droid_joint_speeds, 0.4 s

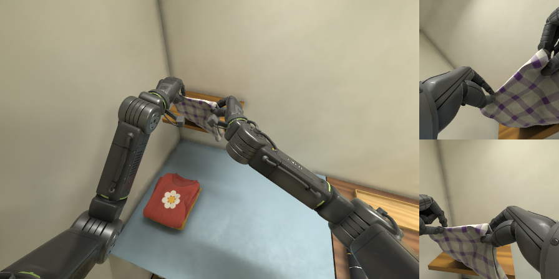R joints 47 20 -57 109 -11 -62 106, 602 33 466, 59 63 -51, 81 -41 42, 0, tips 13 29 106, 19 42 106, 4 41 106, -11 39 103, -23 39 92. L joints 30 14 -14 114 11 -60 12, 629 138 484, 65 -14 -75, -73 15 -67, 0, tips 10 -34 104, 14 -45 105, 5 -37 54, -8 -36 48, -19 -35 43. Torso joints 939. Base. Camera 135 8 810, 69 6 -72, 9 -100 0

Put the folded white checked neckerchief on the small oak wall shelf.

[-0.01, -0.01, 0.01, 0.20, 0.07, -0.19, -0.08, 1.00, 0.000, 0.000, 0.000, 0.000, 0.000, 0.000, 0.000, 0.000, 0.000, 0.000, 0.000, 0.000, 0.000, 0.000, 0.000, -0.05, 0.06, 0.05, 0.24, 0.04, -0.18, 0.03, 1.00, 0.000, 0.000, 0.000, 0.000, 0.000, 0.000, 0.000, 0.000, 0.000, 0.000, 0.000, 0.000, 0.000, 0.000, 0.000, 0.000, 0.000, 0.000, 0.000]
